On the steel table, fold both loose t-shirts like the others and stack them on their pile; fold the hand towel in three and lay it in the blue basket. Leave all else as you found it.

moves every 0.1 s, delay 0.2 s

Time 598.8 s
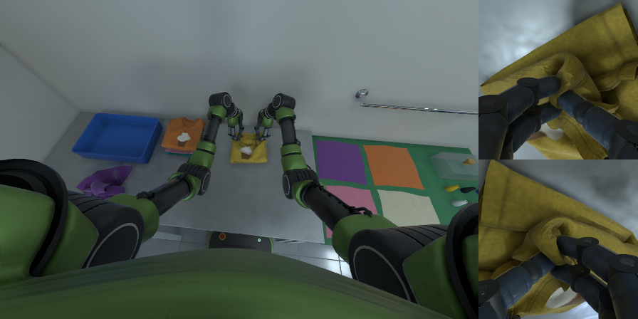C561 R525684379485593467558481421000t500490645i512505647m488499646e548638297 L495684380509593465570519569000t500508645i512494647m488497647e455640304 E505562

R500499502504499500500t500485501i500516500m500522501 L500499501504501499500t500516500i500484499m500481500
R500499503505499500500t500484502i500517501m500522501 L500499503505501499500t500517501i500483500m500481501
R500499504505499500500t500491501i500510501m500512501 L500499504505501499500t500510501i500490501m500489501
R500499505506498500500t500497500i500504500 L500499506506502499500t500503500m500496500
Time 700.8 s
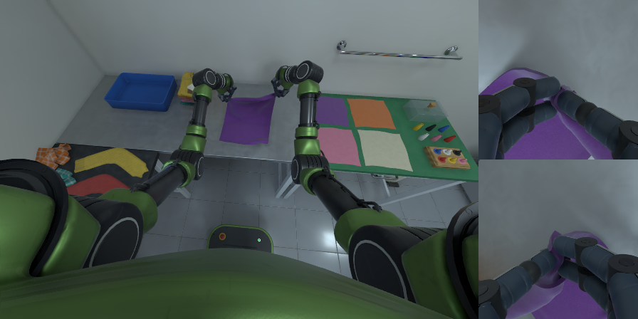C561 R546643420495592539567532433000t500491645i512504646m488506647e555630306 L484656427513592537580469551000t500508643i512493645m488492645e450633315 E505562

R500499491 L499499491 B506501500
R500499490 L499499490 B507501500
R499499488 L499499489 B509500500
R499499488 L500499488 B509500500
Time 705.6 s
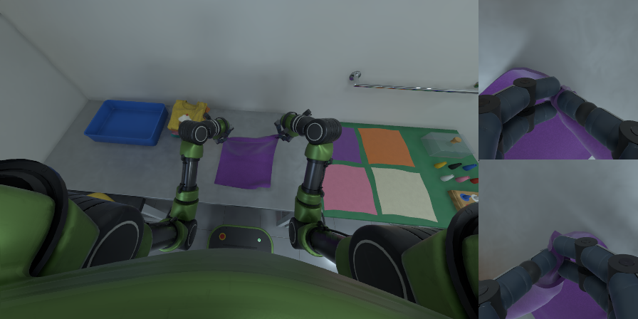C561 R542643356495592538567531432000t500491645i512504646m488506647e551655259 L480656363513592536580469551000t500508643i512493645m488492645e443656263 E505562

hold
hold
hold
hold
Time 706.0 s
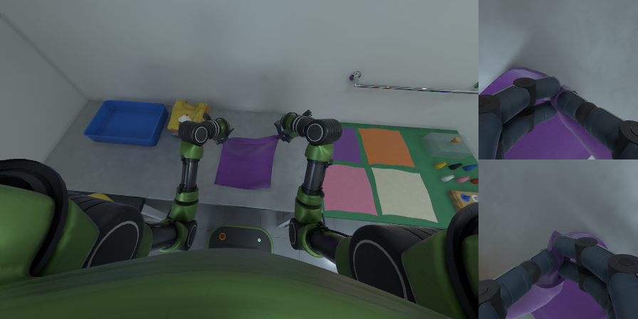C561 R542643356495592538567531432000t500491645i512504646m488506647e551655259 L480656363513592536580469551000t500508643i512493645m488492645e443657263 E505562

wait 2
R500501501 L500500501501500500500
R500503503501500500500 L500502502502500499500
R501506507502500500500 L500505505505499499500
R501510511503500500500 L500508508507499498500
R501514515504500499500 L501511511510498498500
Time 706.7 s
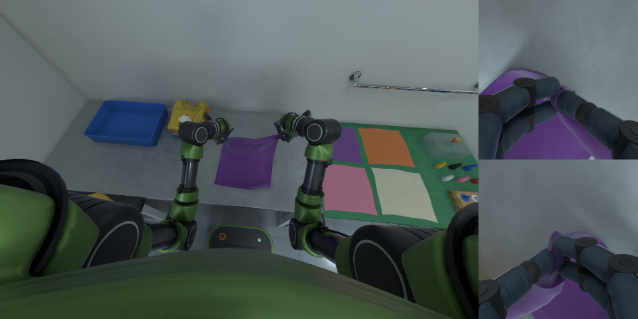C561 R542644357495592538567532433000t500491645i512504646m488506647e551655259 L480657364513592537580468551000t500508643i512493645m488492645e443657263 E505562

R501517519505500499500 L501514514512498497500
R502519521505500499500 L502516516514498497500
R502520522505500500500 L501516517515498497500
R502520523506500500500 L501517517515497497500
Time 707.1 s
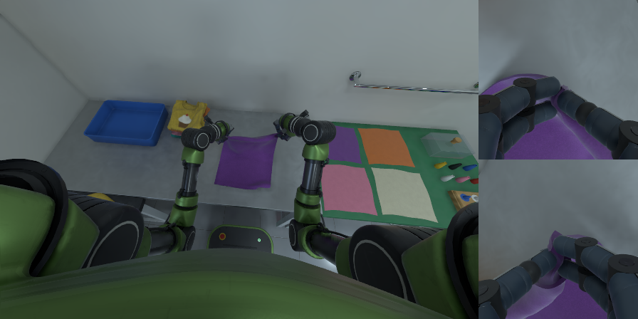C561 R542650364496590543567534434000t500491645i512504646m488506647e551656258 L481661369515586549578459548000t500508643i512493645m488493645e441657257 E505562

R502521523506500500500 L501517517515497497500
R502520523506500499500 L501517517514497497500
R502520522506500499500 L501516516514498497500
R501517519505500499500 L501514514513498497500
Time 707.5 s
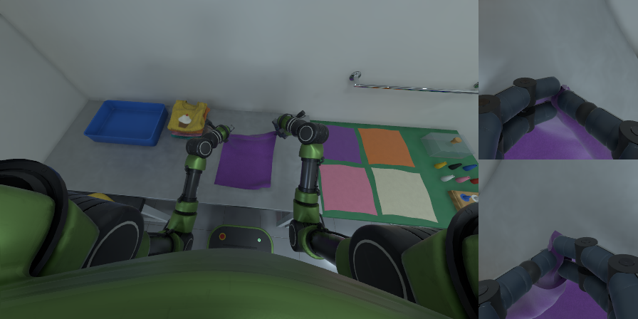C561 R543657372496588548567538436000t500491645i512504646m488506646e551656258 L482667376517575564574448542000t500508643i512493645m488493644e440657252 E505562

R501514516504500500500 L500513512511498498500
R501510511503501500500 L500509508508498498500
R501506507 L500505505505499499500
R500503503 L500502502503499499500
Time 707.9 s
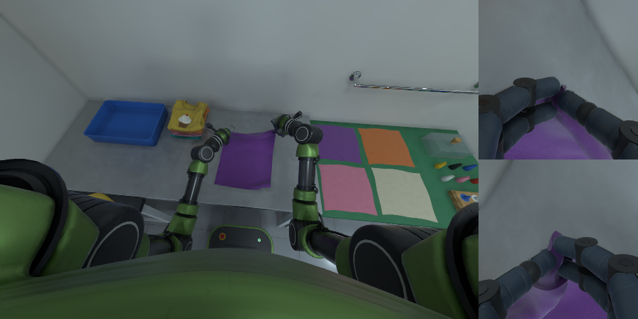C561 R544663378497585552568540438000t500491645i512504646m488506646e551655259 L482672381517566573572441536000t500508643i512493645m488493644e440657250 E505562

R500501501501500500500
hold
hold
hold
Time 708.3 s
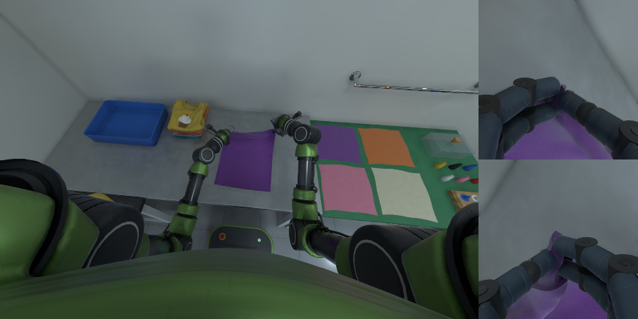C561 R544664380497585553567541438000t500491645i512504646m488506646e551655259 L482673381517564575571439536000t500508643i512493645m488493644e440657250 E505562

hold
R500500500 L500500500
R500501501 L500502502
R500504504 L500504504499499499500
R499507507 L500506505498499499500
R499510510 L500509507497498498500
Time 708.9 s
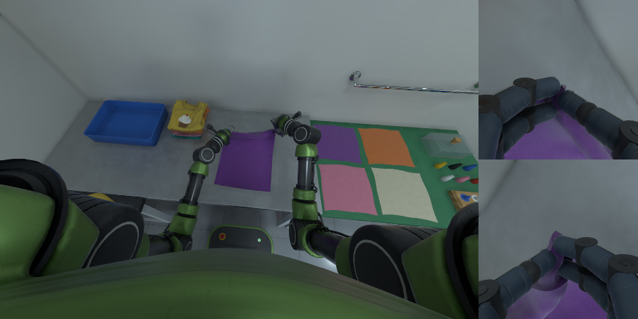C561 R544664380497585553567541438000t500491645i512504646m488506646e552655259 L482673382517564575571439536000t500508643i512493645m488493644e440657251 E505562

R499512512 L499512509497498497500
R500514513 L499514510497497497500
R500516514 L499515509496496497500
R499517513 L500515507494496497500
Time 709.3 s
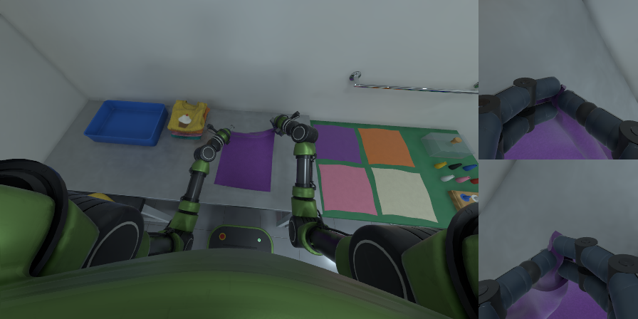C561 R544669384497585553567541438000t500491645i512504646m488506646e552655262 L482677385517566573568439540000t500508643i512493645m488493644e441657254 E505562

R499516511499500500500 L500514504493496497500
R498515509497500500500 L500513502489497499500
R498513509496500500500 L499512501486497501500
R498513508495500500500 L499511500483497502500
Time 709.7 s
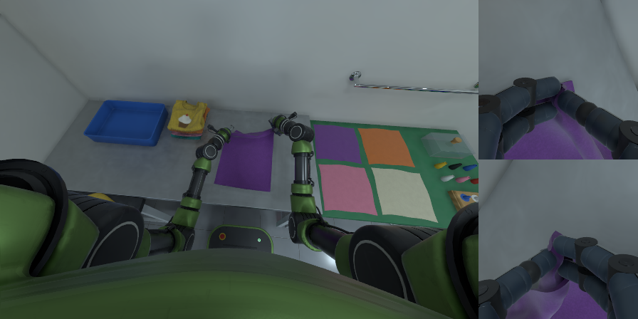C561 R544674389497585552567540438000t500491645i512504646m488506646e552654265 L482683387516572568564440548000t500508643i512493644m488493644e441657257 E505562

R498513507494500501500 L498511500482496502500
R498513506494500501500 L498510499482496502500
R498512505494500501500 L498509498483496502500
R498510504494500500500 L498507497484497502500
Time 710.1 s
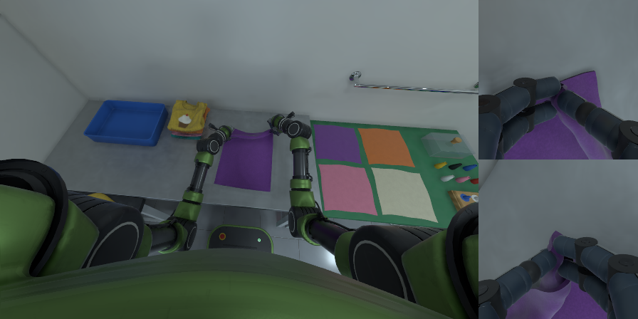C561 R543680391496589546567536435000t500491645i512504646m488506646e552653269 L482687387512584552564453561000t500508643i512493644m488492645e443656263 E505562

R498509503495500500500 L498506496485497502500
R498507502496500500500 L498504496488498501500
R498505501497500501500 L498504496490498501500
R498503500497500500500 L498502497493499501500
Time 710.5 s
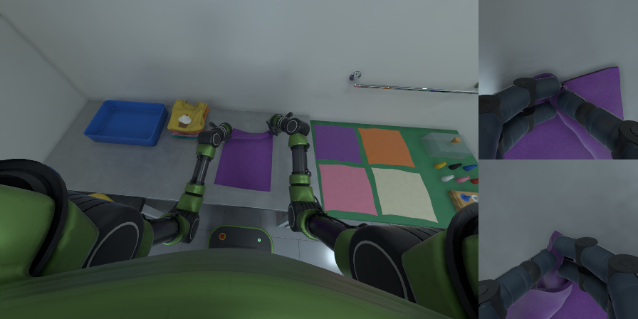C561 R543683393496591541567533433000t500491645i512504646m488506647e552651273 L481690386508593537562467571000t500508643i512493644m488492645e445655269 E505562

R499502499 L499501498495499501500
R499500499499500500500
hold
R500499499
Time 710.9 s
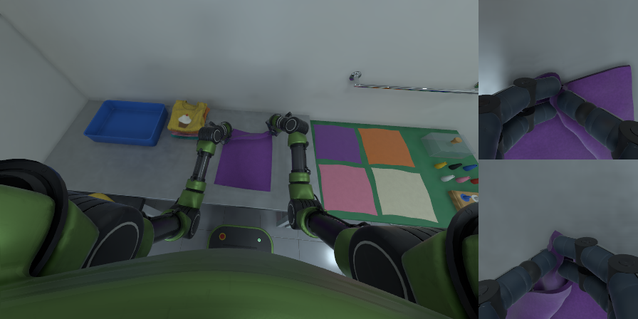C561 R542684393496592538567531432000t500491645i512504646m488506647e552651274 L481691385507595531562472573000t500508643i512493645m488492645e445655272 E505562

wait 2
Lt500493497i500505498m500506498
Lt500502500i500497500m500498500
Lt500511502i500489501m500489501
Lt500515503i500486502m500487502
Lm500489502
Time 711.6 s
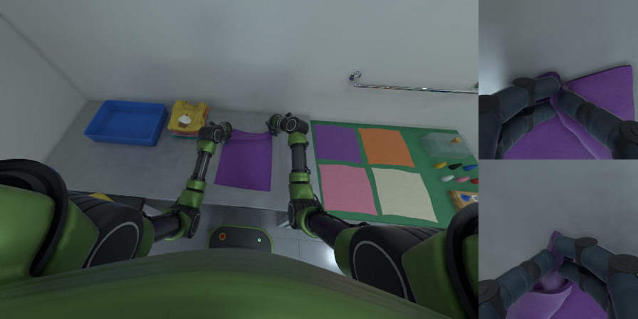C561 R542684393496592538567531432000t500491645i512504646m488506647e552651274 L481691385507595530562472574004t500511643i512489645m488489645e445655272 E505562

Lm500494501
Lt500502500
hold
hold
hold
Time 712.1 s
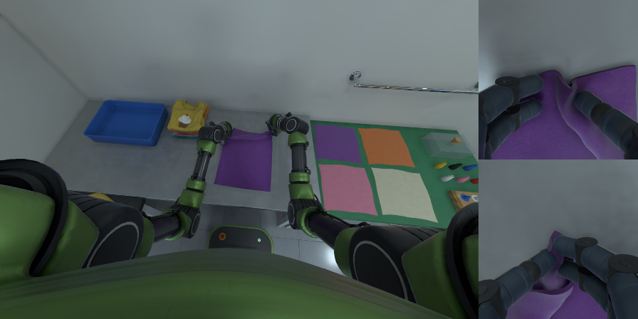C561 R542684393496592538567531432000t500491645i512504646m488506647e552651274 L481691385507595530562472574027t500523645i512478647m488479647e445655272 E505562

L500499499
L500497499499500500500
L500495500498500500500
L500491502497500500500
L500489505495500500500
L501487508493500501500
L503486512492501502500
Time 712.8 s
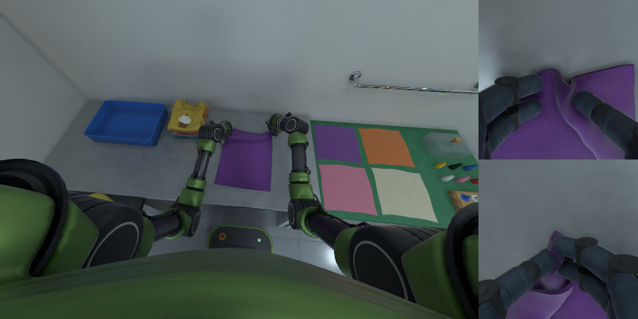C561 R542684393496592538567531432000t500491645i512504646m488506647e552651274 L481689386507596528562474574027t500523645i512478647m488478647e446654275 E505562

L506485516491501502500
L509486519491501502500
L511489520491501502500
L512494520491501502500
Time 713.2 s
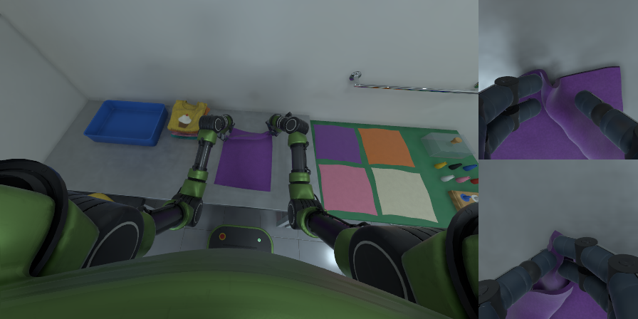C561 R542684393496592538567531432000t500491645i512504646m488506647e552651274 L482685390505598519563483576027t500523645i512478647m488478647e449651286 E505562

L512497520492501502500
L511499519493501502500
L509501517494501502500
L507502513495501502500
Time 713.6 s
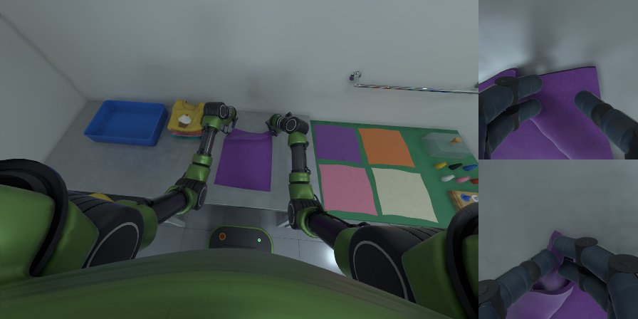C561 R542684393496592538567531432000t500491645i512504646m488506647e552651274 L486683396503600509564491576027t500523645i512478647m488478647e451646295 E505562

L505502509
L503500505
L501499502499500500500
L500499500
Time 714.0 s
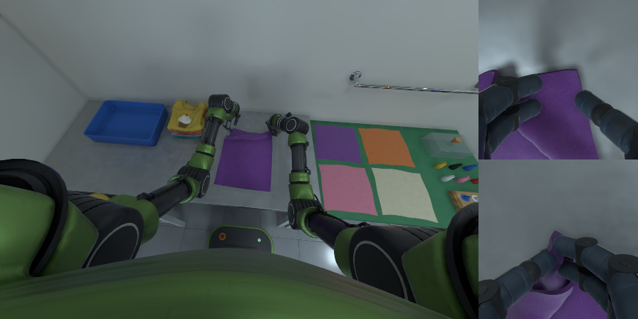C561 R542684393496592538567531432000t500491645i512504646m488506647e552651274 L489684401500600502565498576027t500523645i512478647m488478647e454641304 E505562

hold
hold
hold
L500501499m500501500
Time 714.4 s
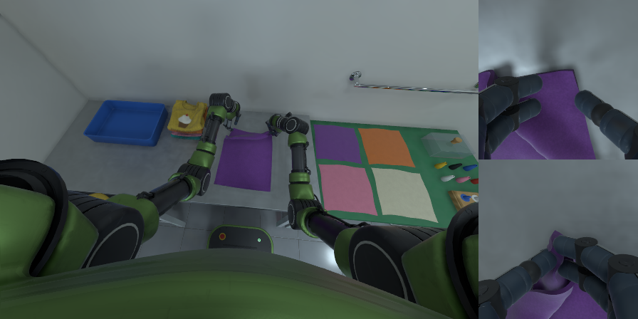C561 R542684393496592538567531432000t500491645i512504646m488506647e552651274 L489684402500600502565499576027t500523645i512478647m488478647e455640304 E505562

L501502499500499500500t500496499i500503499m500504499
L503505499500498500500t500498500i500502500m500502500
L504508499500497500500t500495499i500504499m500504499
L504510499499496500500t500501500i500499500m500501500
L503512499499495500500t500501500i500500501m500499500
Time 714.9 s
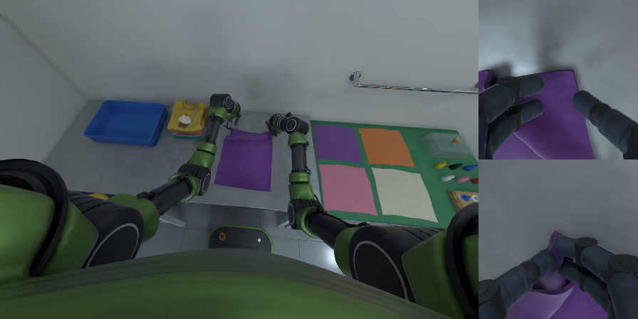C561 R542684393496592538567531432000t500491645i512504646m488506647e552651274 L490686402500600501563499577022t500520645i512481646m488481646e455640304 E505562

L501512498i500499501
L500513497
L500512497500499500500
L500510497
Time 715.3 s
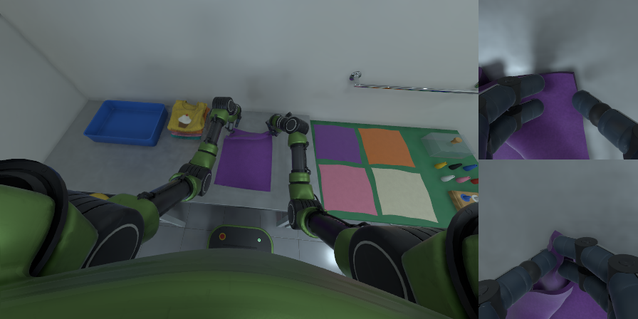C561 R542684393496592538567531432000t500491645i512504646m488506647e552651274 L490690401500600500560500580023t500520645i512480647m488481646e455640304 E505562

L500508497
L500505497
hold
Lt500500501
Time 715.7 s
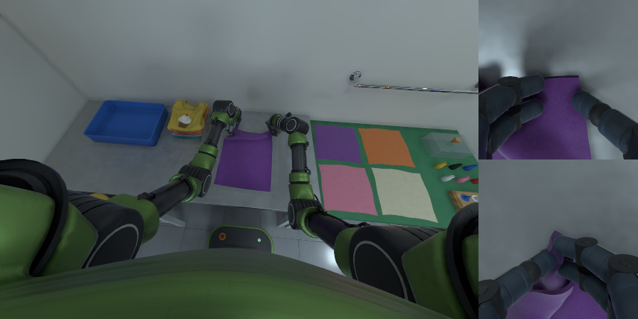C561 R542684393496592538567531432000t500491645i512504646m488506647e552651274 L490693401500600500560500580023t500521645i512480647m488481646e455641303 E505562

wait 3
Lt500496500i500504500m500503501
Lt500495500i500505500m500504501
Lt500495500i500505500m500504500
Lt500495500i500505500m500505500
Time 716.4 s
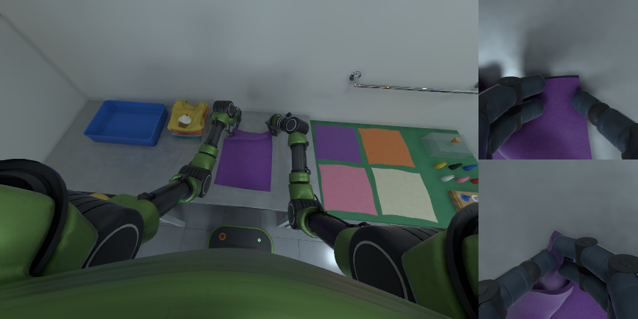C561 R542684393496592538567531432000t500491645i512504646m488506647e552651274 L490693401500600500560500580021t500520646i512481647m488481646e455641303 E505562

L499502499t500495500i500505500m500505500
Lt500495500i500505500m500505500
Lt500494500i500505500m500506500
Lt500494500i500505500m500506500
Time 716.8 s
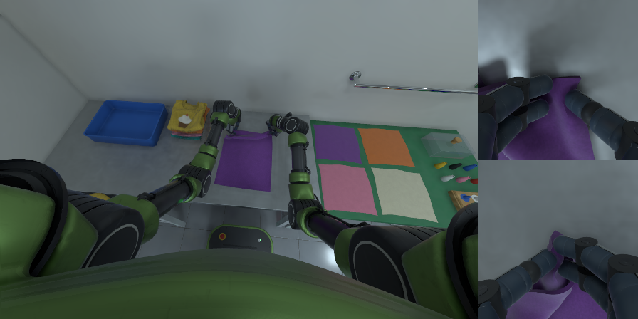C561 R542684393496592538567531432000t500491645i512504646m488506647e552651274 L490693401500600500560500580010t500514646i512487647m488486647e455641303 E505562

Lt500494500i500505500m500506500
Lt500494500i500505500m500506500
Lt500499499i500506499m500502499
Lt500499499i500506500
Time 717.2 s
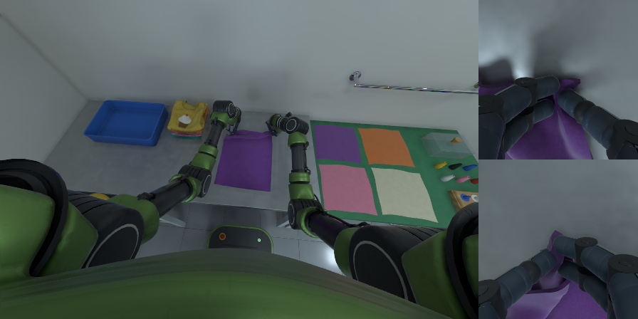C561 R542684393496592538567531432000t500491645i512504646m488506647e552651274 L490693401500600500560500580000t500508646i512493647m488490648e455641304 E505562

Lt500491496i500505498m500508497
Lt500485494i500508496m500512496
Lt500481490i500511493m500516493
Lt500482491
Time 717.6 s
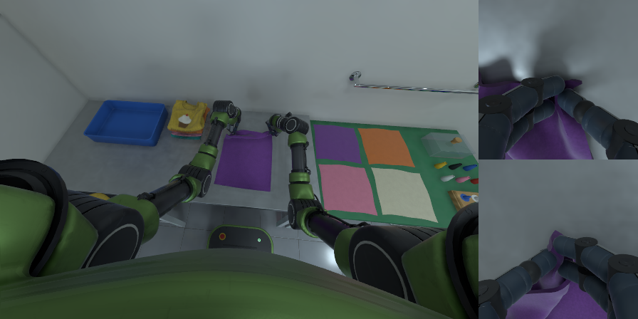C561 R542684393496592538567531432000t500491645i512504646m488506647e552651274 L490693401500600500560500580000t500506646i512497646m488491647e455641303 E505562

L499502498
hold
hold
L499502498
hold
L499502497
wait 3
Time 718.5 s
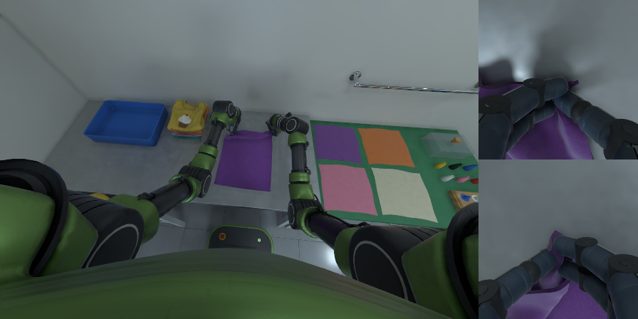C561 R542684393496592538567531432000t500491645i512504646m488506647e552651274 L490693400500600500560500580000t500505645i512499645m488491647e455641303 E505562

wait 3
L499500499
R500500500 L498498500501500500500
R500500502499501500500 L497494502503501500500
R501500503498501500500 L496490505504501500500
R501501505498502499500 L495488507506501499500
R501502506497502499500 L494487509506501499500
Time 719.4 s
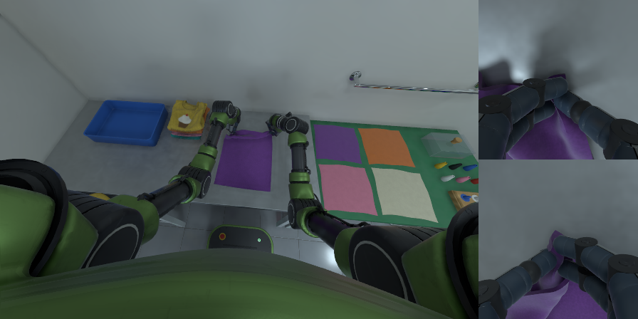C561 R542684393496593537566530432000t500491645i512504646m488506647e552650275 L489692401500600503560498580000t500505645i512499645m488491647e455642302 E505562

R501503507496502500500 L493491511507501499500
R502502508495502500500 L493493513507502500500
R502503509495503500500 L493496515507502500500
R503503510494503500500 L494497515507502500500
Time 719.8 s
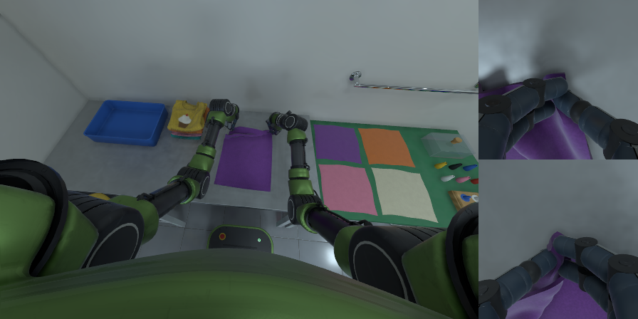C561 R543686395497594534565527429000t500491645i512504646m488506647e552649278 L488688405501600509561492579000t500505645i512499645m488491647e454642302 E505562

R502503510495503500500 L495498515507502500500
R502503509495503501500 L495498513506502500500
R501502506 L496499510505501500500
R501501504498502500500 L497499507
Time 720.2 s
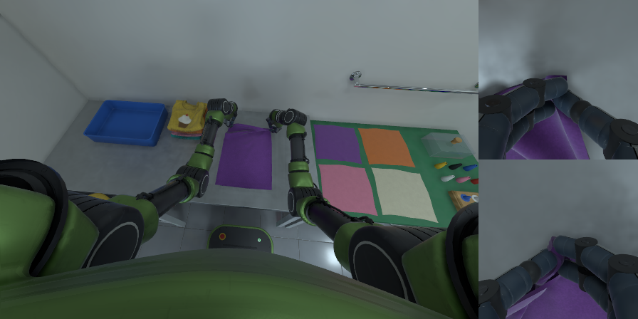C561 R544687399498596527562522425000t500491645i512504646m488506647e552646285 L486688411502598518563485576000t500505645i512499645m488491647e453641303 E505562

L498499504502500499500
R501500500
R501500499500500500500
hold
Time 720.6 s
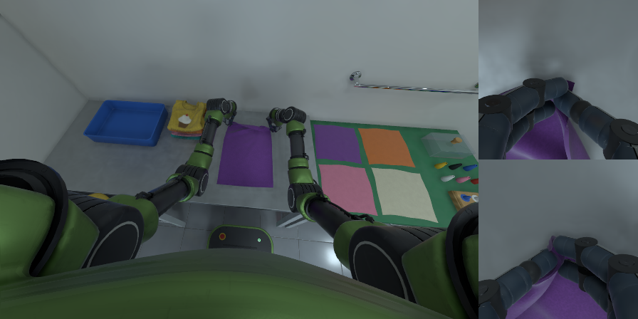C561 R544688400498597525561521424000t500491645i512504646m488506647e552645287 L485688413503598520563483575000t500505645i512499645m488491647e453641304 E505562

R500499499
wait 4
R500498499 L500498498
R500497498 L500496497
R500495498 L499494496501500500500
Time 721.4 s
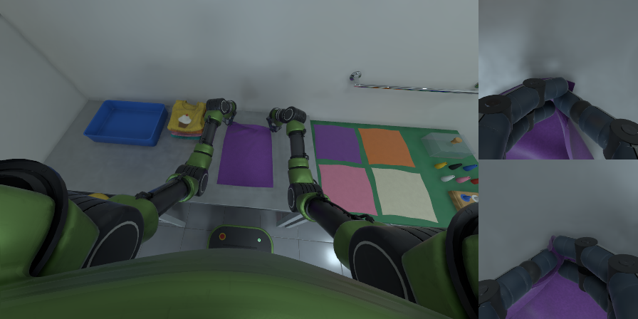C561 R544688400498597525561521424000t500491645i512504646m488506647e552645287 L485688413503598521563482575000t500505645i512499645m488491647e453641304 E505562

R500493496 L499491495
R500490495500501500500 L499488494502501500500
R499488493501501500500 L498485492
R499486492501501499500 L498483489502501500500
